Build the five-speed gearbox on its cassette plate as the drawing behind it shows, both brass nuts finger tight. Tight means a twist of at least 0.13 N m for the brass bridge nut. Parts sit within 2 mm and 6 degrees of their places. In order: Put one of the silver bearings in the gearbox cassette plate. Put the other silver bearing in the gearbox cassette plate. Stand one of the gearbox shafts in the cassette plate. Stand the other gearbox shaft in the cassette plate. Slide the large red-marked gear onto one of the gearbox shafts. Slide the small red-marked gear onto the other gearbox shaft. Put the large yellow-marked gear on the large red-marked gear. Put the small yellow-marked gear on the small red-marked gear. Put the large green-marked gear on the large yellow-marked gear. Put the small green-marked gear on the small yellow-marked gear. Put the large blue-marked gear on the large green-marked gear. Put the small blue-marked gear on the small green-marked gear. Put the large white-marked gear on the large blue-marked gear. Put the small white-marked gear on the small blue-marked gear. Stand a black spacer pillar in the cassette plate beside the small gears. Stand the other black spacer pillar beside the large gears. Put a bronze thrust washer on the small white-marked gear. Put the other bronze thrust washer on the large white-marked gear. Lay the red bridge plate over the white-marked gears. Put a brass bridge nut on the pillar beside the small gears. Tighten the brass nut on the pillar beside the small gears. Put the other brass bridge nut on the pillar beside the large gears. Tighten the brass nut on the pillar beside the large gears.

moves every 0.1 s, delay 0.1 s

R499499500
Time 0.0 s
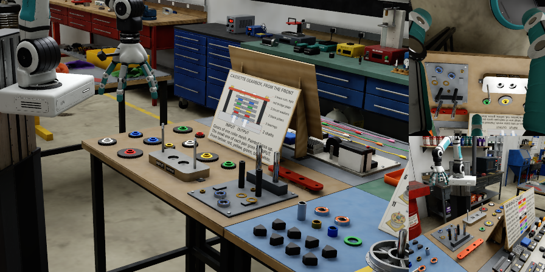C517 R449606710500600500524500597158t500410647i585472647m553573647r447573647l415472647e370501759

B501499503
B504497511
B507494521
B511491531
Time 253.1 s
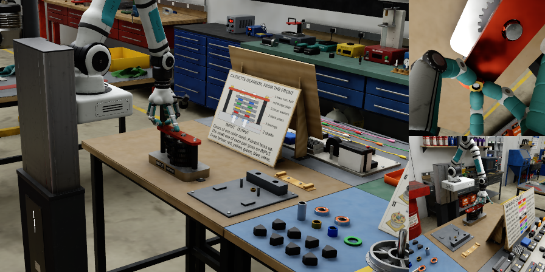C517 R465665814500600500401500488014t500485632i614463628m509512632r491512632l397466638e436510780

R500500498500553500500
R500500498500552500500
R500500498500552500500
R500500498500552500500
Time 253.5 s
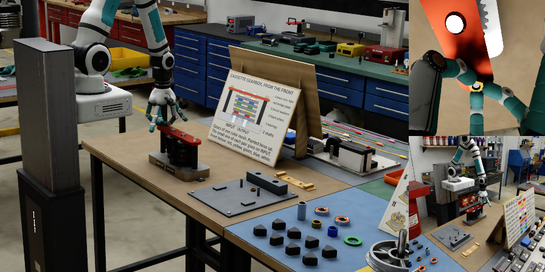C517 R465665814500600500422500563014t500485632i614463628m509512632r491513632l397466638e436510780

R500500498500552500500
R500500498500552500500
R500499498500552500500
R500499498500552500500
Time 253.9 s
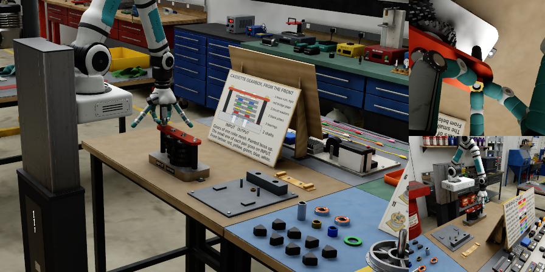C517 R465665814500600500490500600014t500486632i614463628m509512632r491513632l397466638e436510780

R500500498501553500500
R500500498501553500500
R500499497500552500500
R499500498500552500500
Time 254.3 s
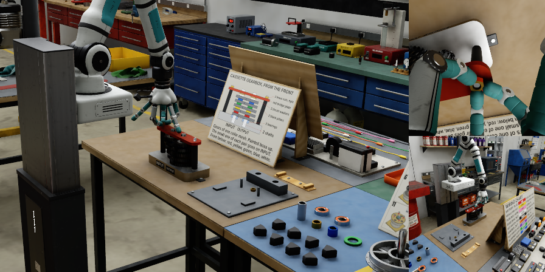C517 R465665814501600500565499576014t500486632i614463628m510512632r491512632l397466638e436510780

R499500498500552500500
R500499498500552501500
R500499498501552500500
R499500498500552500500
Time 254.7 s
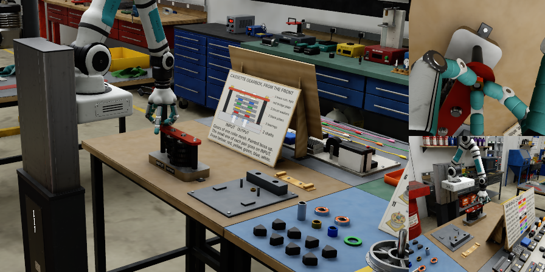C517 R465665814500600500600500508014t500485632i614463628m510512632r491512632l397466638e436510780

R499499498500552500500
R500499498500553500500
R499499498500553500500
R499499498500552500500
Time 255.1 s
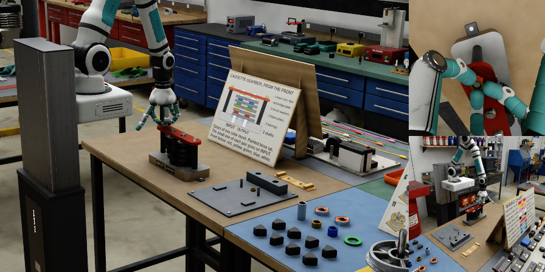C517 R465665814500600499575500434014t500485632i614463628m510512632r491512632l397466638e436510780

R500499498500552500500
R500499498500552499500
R500499498500552499500
R499499498501552500500
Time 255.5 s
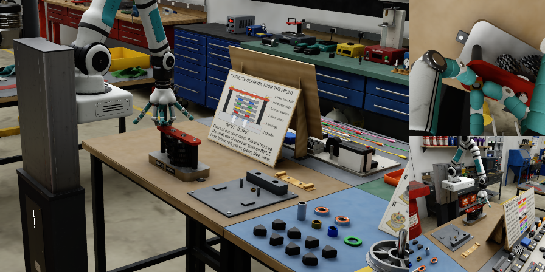C517 R465665814500600499505499400014t500485632i614463628m509512632r491512632l397466638e436510780

R500499498501539500500
R500499498500517500500
hold
hold
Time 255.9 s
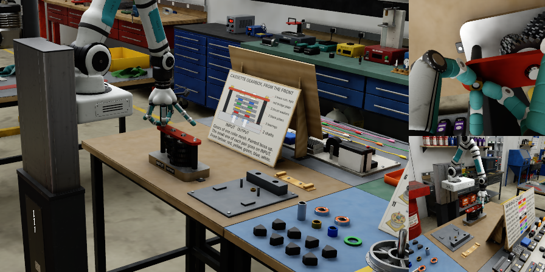C517 R465665814500600500452500412014t500485632i614463628m509512632r491512632l397466638e436510780

R500499499500499500500t500503498i501500499m498498498r502498498l498500499
R500499499500498500500t500501499m499499499r501499499l499500500
R500499499500496500500t500499500i499500500m500501500r500501500
R500499499500495500500
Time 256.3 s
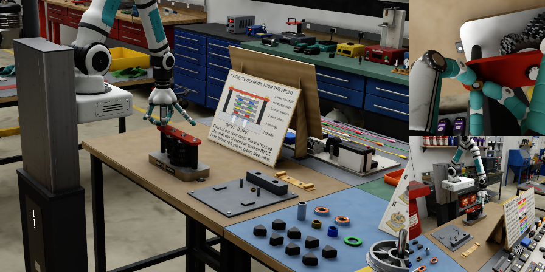C517 R465665814500600500454500411014t500485632i614463628m509512632r490512632l396466637e436510780

R500500499500492500500t500499500i501500499m501501500r499501500
R501500499500486500500t500499500
R501499499501472500500t500496500m502503500r498503500
R500499498501457500500t500494500i502499498m503505500r497505500l495498496
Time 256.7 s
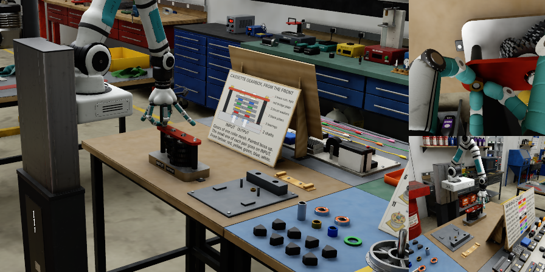C517 R465665814500600499466499406018t500483632i612464630m510513632r489513632l398467638e436510780

R500499498500450500500r497505500
R500499499500449500500r499503500l492497493
R500499499500449500500l493498494
R500499498500449500500l496499496
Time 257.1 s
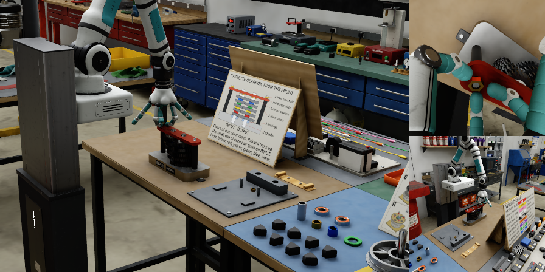C517 R465665814500600500536500407029t500477632i613463629m513518632r486518632l393465635e436510780

R500499498500449500500l496499496
R500499499500450500500
R500500499500450500500i499500500
R500500498500449501500
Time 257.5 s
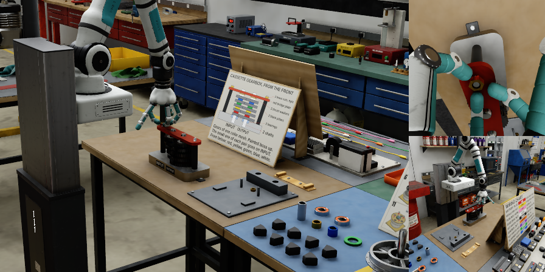C517 R465665814501600499591499458029t500477632i613463629m513518632r487518632l389464630e436510780

R500499498500449501500i500500499
R500499499501449500500i502500498
R499499499501449500500i502500498
R500499498500449500500
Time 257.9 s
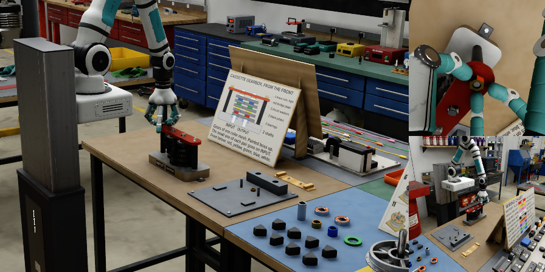C517 R466665814500600500594500534029t500477632i609464632m513518632r487518632l388464629e436510780

R500499498500449500500i502499498
R500499499500449500500i505498496
R500499499500450500500
R500500498500450500500
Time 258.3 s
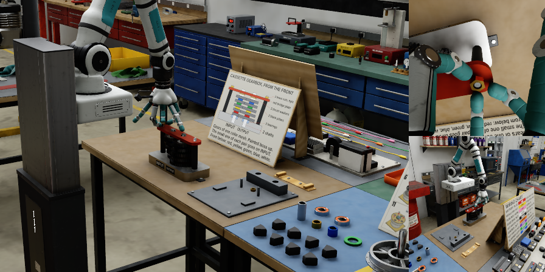C517 R465665814500600500544500590029t500477632i609465633m513518632r487518632l388464629e436510780

R500500498500449500500
R500499498500449500500
R500499499500449500500
R499499499500449500500
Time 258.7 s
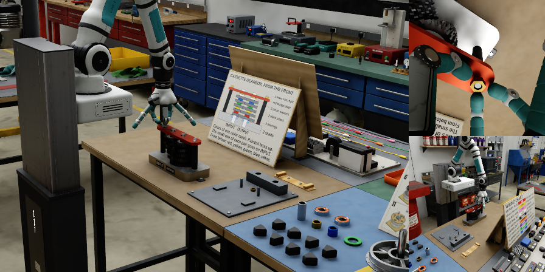C517 R466665814500600500469500595029t500477632i613463629m513518632r487518632l388464629e436510780

R499499499500449500500
R500499498500449500500
R500499498501449500500
R500499498501453500500
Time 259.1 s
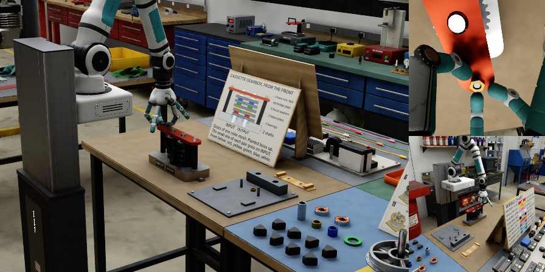C517 R465665814500600500411500545029t500477632i613463629m513518632r487518632l388464629e436510780

R500499498500471500500
R500499499500490500500
hold
hold
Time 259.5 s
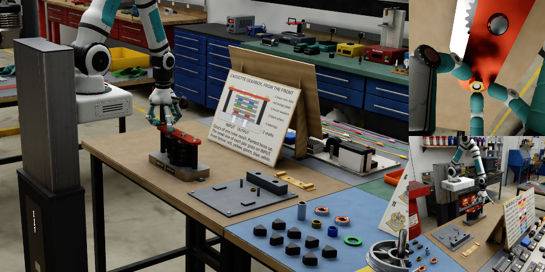C517 R465665814500600500400500501029t500477632i613463629m513518632r487518632l388464629e436510780

R500500498500501500500t500502500m499499500r501499500
R500500498500502500500t500505500m497496500r502496500
R500499498500503500500
R500499499500503500500t500505500m497496500r503496500
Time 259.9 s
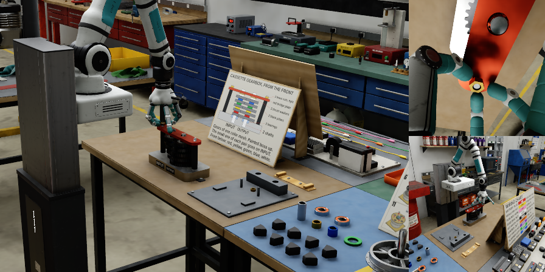C517 R465665814500600500400500503026t500479632i613463629m512517633r488517632l388464629e436510780

R500499499500503500500t500504500m497496500r503496500
R500499499500503500500t500504500m497496500r503496500
Rt500505500m500501500r501498500
Rt500500499m499499499
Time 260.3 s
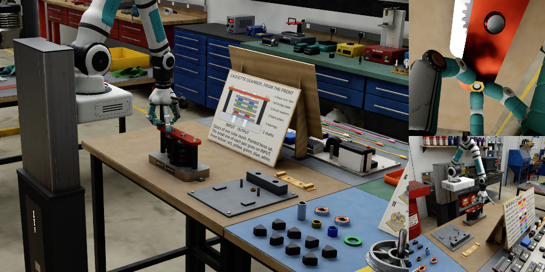C517 R465665814500600500400500508016t500485633i613463629m510513633r490513633l388464629e436510780

Rt500507494i497501503m495493494r505494495l502501502
Rt500513489i494502505m491487489r508489490l505502505
Ri501500498l501500500
R500499498t500512490l498499498
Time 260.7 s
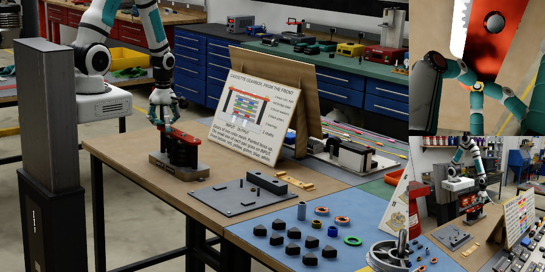C517 R465665814500600500400500508014t500486632i609464633m509513633r491512633l390465632e436510780

Ri503499497l497499496
Rl499500498
Rr508491490
hold
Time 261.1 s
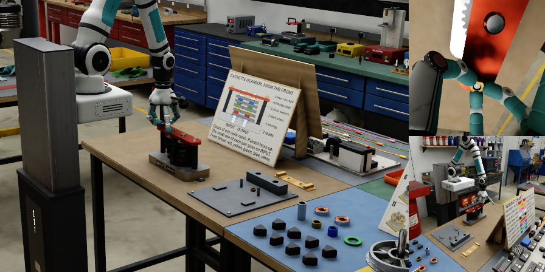C517 R465665814500600500400500508013t500487631i612464629m509513633r491512632l390465631e436510780

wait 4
R500499498501522500500
R500499498501544500500
R500499499500551500500
R500499499500552500500
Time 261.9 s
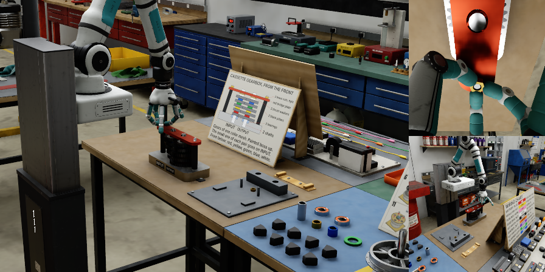C517 R465665814500600500408500539013t500487631i612464629m509513632r491512632l390465631e436510780

R500498499500552500500
R500498499500552500500
R500498499501552500500
R500498499501552500500
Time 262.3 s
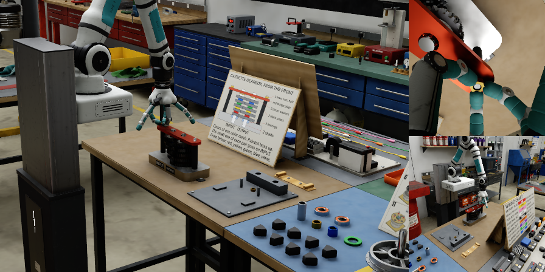C517 R465665814500600499463501593013t500487631i612464629m509512632r491512632l390465631e436510780

R501498499501552500500
R501498499501552500500
R501498499500552500500
R501498499500552500500
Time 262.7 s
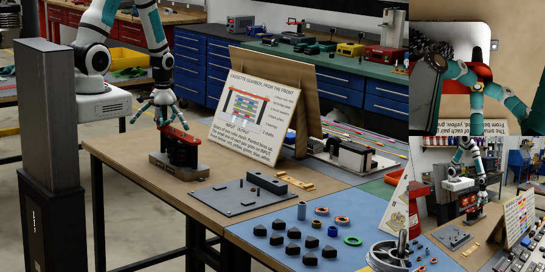C517 R465665814500600500540500592013t500487631i612464629m510512632r491512632l390465631e436510780

R501498499501552500500
R501498499501552499500
R501498499500552499500
R501498498500552500500
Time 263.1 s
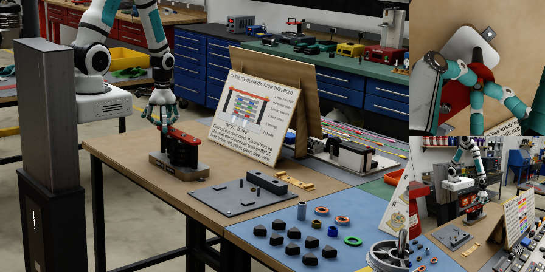C517 R465665814500600500593500536013t500487631i612464629m510512632r491512632l390465631e436510780

R502498498501552500500
R501498498501552499500
R501498498500552499500
R501498498500552500500
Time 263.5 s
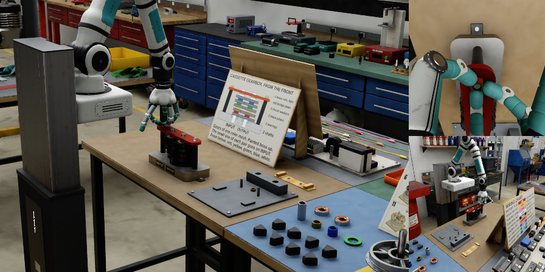C517 R465665814500600500591500459013t500486631i612464629m509512632r491512632l390465631e436510780

R501498498500552500500
R501498497500552500500
R501498497499552500500
R500498497499552500500
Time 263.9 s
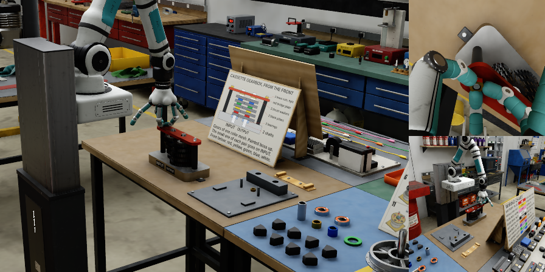C517 R465665814500600500535500406013t500486632i612464629m509512632r490511632l390465631e437511780

R500498498500552500500
R500498498500548500500
R500497498499530500500
hold
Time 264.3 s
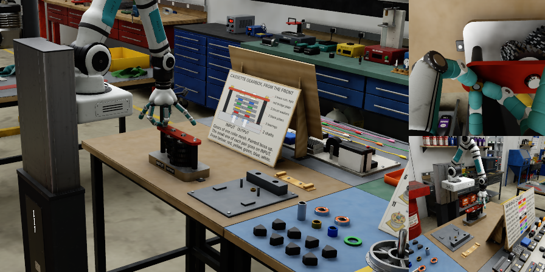C517 R465665814500600500459500409013t500486631i612464629m509512632r490511632l390465631e437511780

R500498498500501500500
hold
hold
R500497498500498500500t500509493m494491493r507493493
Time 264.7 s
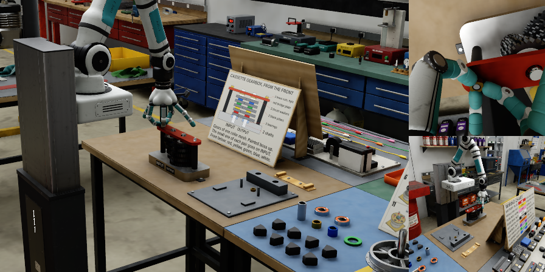C517 R465665814500600500451500413013t500486631i612464629m509512632r490511632l390465631e436511780

R500497498500497500500t500503498m498497498r502498498l499500500
R500498498500497500500t500499500m501500500r500501500l499500500
R500498498500496500500l501500500
R500498498500492500500t500499499m501501499r500501499
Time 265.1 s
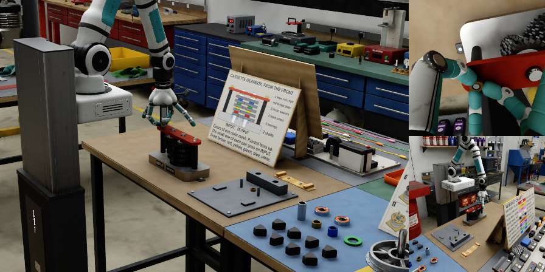C517 R466665814500600500454500411015t500485632i612464629m509513633r489512633l389464630e436510780

R499499499500485500500r500501499
R499499499500471500500t500497499m502503500r499502499
R500499498500457500500t500493500m503505500r497506499l497499499
R500499498500450500500t500494501i501500500r498505500l499500500
